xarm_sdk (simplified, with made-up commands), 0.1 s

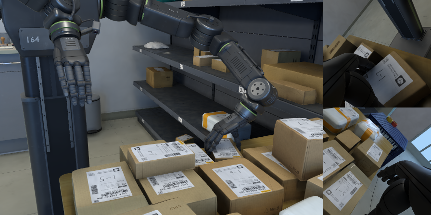R 448 -2 260, 0 0 -100, 100 0 0, 81, tips 13 -10 103, 18 89 104, 3 90 105, -11 90 102, -24 88 86. L 421 409 36, 0 0 -100, 40 91 0, 81, tips 12 7 104, 18 -88 104, 3 -85 105, -11 -86 102, -24 -85 88. Camera 1064 -120 422, -85 43 -30, 45 89 1
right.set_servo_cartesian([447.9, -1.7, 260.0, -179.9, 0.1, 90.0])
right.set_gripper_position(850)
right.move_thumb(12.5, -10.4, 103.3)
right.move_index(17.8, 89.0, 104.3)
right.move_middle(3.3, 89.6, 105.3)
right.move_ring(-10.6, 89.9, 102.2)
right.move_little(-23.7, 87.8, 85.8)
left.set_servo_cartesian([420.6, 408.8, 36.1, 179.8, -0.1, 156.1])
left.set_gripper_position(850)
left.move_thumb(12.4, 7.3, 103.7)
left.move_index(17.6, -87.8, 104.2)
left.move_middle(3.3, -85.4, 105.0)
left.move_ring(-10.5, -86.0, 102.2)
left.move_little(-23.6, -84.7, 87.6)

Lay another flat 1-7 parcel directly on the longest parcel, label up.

right.set_servo_cartesian([448.2, -1.5, 259.8, -179.9, 0.0, 90.0])
left.set_servo_cartesian([420.9, 409.3, 35.9, 179.8, -0.1, 156.2])
left.set_gripper_position(842)
left.move_thumb(12.5, 5.2, 103.5)
left.move_index(17.6, -90.9, 102.6)
left.move_middle(3.3, -84.6, 105.0)
left.move_ring(-10.5, -80.5, 102.0)
left.move_little(-23.6, -82.0, 88.9)
